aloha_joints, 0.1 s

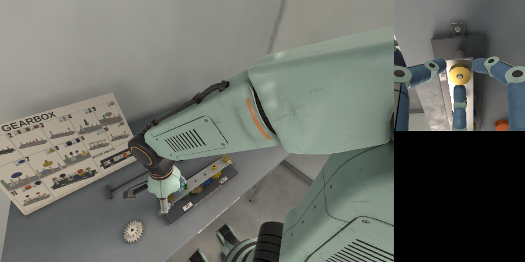R joints -23 -11 132 -5 49 60, 261 111 87, 0 1 -100, 82 -57 -1, 38, tips 0 -27 147, 23 14 146, -23 14 147. Torso joints 165. Base. Camera 46 161 569, 58 -43 -69, -60 -80 0
[-0.396, -0.197, 2.299, -0.085, 0.857, 1.054, 0.27, 0.000, -0.027, 0.147, 0.023, 0.014, 0.146, -0.023, 0.014, 0.147, 0.165, 0.000, 0.000, 0.000]

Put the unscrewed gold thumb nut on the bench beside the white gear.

[-0.399, -0.200, 2.302, -0.092, 0.853, 1.542, 0.27, 0.000, -0.027, 0.147, 0.024, 0.013, 0.146, -0.023, 0.014, 0.147, 0.165, 0.000, 0.000, 0.000]
